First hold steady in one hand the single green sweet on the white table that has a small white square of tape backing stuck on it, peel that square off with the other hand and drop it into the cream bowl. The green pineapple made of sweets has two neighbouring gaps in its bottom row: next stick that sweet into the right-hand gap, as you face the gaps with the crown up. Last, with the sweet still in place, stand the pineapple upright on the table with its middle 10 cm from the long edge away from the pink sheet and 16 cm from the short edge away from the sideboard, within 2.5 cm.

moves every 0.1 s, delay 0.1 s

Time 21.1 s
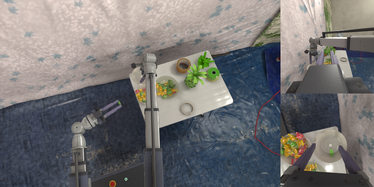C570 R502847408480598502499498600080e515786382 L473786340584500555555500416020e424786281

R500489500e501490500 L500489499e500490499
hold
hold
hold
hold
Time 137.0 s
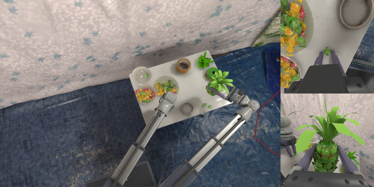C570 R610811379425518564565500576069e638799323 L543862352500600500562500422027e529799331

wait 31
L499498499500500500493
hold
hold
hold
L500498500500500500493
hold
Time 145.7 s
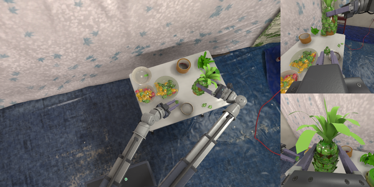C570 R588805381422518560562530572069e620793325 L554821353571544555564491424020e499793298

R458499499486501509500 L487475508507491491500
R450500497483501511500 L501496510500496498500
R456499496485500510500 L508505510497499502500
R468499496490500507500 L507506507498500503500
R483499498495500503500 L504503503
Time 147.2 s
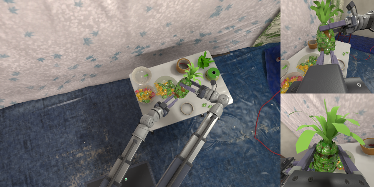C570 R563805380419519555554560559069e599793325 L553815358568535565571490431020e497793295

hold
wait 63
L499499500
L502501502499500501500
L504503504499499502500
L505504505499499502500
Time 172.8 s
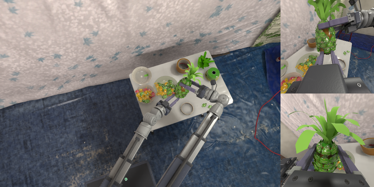C570 R563805380419519555554560559069e599793325 L555817360566539564572490432023e501793298

L487491487503500497500
L481487481504500496500
L477486478504500495500
L484489485503500497500
hold
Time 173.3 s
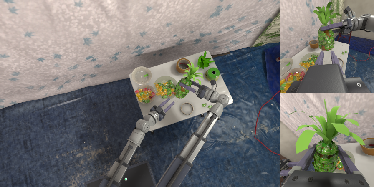C570 R563805380419519555554560559069e599793325 L546812351568531566572490431023e492793289

hold
hold
hold
L499499499
hold
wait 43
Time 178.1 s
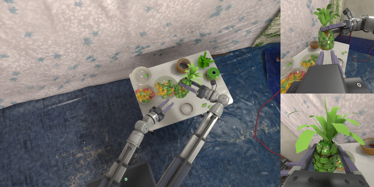C570 R563805380419519555554560559069e599793325 L546812351568530567572490431023e491793287

hold
hold
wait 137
R511498496500504500500 L501501499499501501506
R525499491500508500500 L504505497498502502500
R537499486500511500500 L506509495497502504500
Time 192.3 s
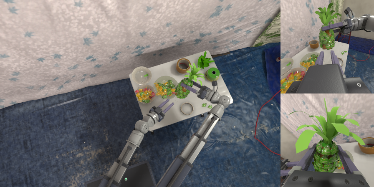C570 R567805379421519558556560557068e600793324 L546813351569531566571490430023e491793288

R546499482500514500500 L507512494496503505500
R550498478500516500500 L508513494495503505500
R551498476500516500500 L507513494495503505500
R549498475500516500500 L506514494495502506500
R547499474500515500500 L504514495495502506500
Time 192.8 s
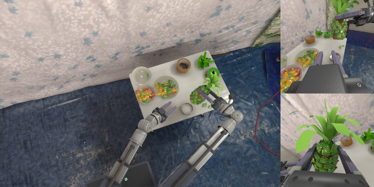C570 R593805368440519577570560540068e611793305 L550820348568543559568491428029e494793289

R546499471500515500500 L503513495495502506500
R545498470500515500500 L503513495495501506500
R543498468500516500500 L505514497495501506500
R542498467500515500500 L510515499495502507500
R541498466500515500500 L522518504493503508500
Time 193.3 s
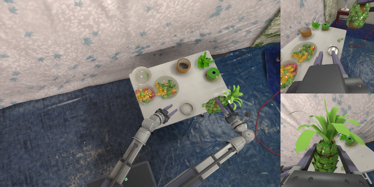C570 R618805351464519591578560518068e619793283 L553828346564556553567492427029e499793291

R538498466500514501500 L533520510492503509500
R531498470500512500500 L540519514493504510500
R524498475500510500500 L544517514493504509500
R521498477500509500500 L545516515493503509500
R521498475500509500500 L547516514494503510500
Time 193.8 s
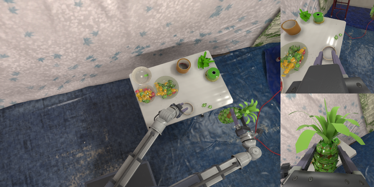C570 R636805335486519597580560500068e622793265 L573838352556572540564493423029e520793304

R521498474500510500500 L548516513494503511500
R521497473500510500500 L548515512494502511500
R520497473500509500500 L549513511495502511500
R518497474500508500500 L546511510495502510500
R515497479500507500500 L536508508496501508500
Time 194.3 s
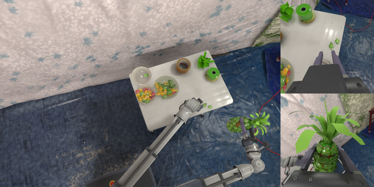C570 R648805320503519598579560486068e622793252 L600847358542586530561498421029e553793320

R510498485500505500500 L525505505498500506500
R505498492500503500500 L513501502499500503500
L504499500
R499497500 L499498499500500500500
hold
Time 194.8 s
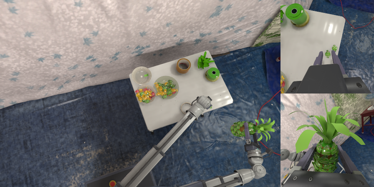C570 R652805314509518598578560481068e622793246 L610850360535590527561500421029e570793326

hold
hold
hold
hold
R499498500
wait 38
L499498500500504500500
L499498500500507500500
L499498500500505500500
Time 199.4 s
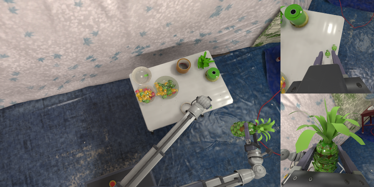C570 R652805314509518598578560481068e621793246 L609850360536590526558500418029e569793326

hold
hold
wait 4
R499501500 L499501500
R499508500e500510500 L499508500e500510500
R499516500e500517501 L499516501e501517501
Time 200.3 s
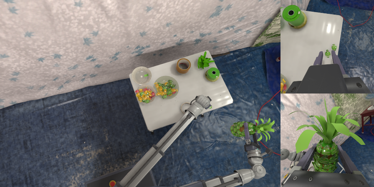C570 R652806314509519598578560481068e621793246 L609850360537590525555500417029e569793327

R499521500e500521501 L500521501e501521501
R499521500e500522501 L500521500e501522500
R499516500e500519500 L500517499e500519499
R499508500e500511500 L499508500e500511499
hold
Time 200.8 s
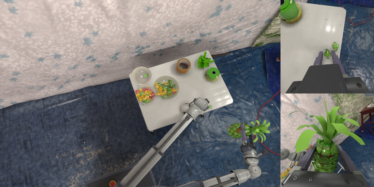C570 R652817314509518598578560481068e621804246 L609861360537590525555500417029e569804327

hold
R500497500
hold
hold
R499498500
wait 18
L500498500500500500496
hold
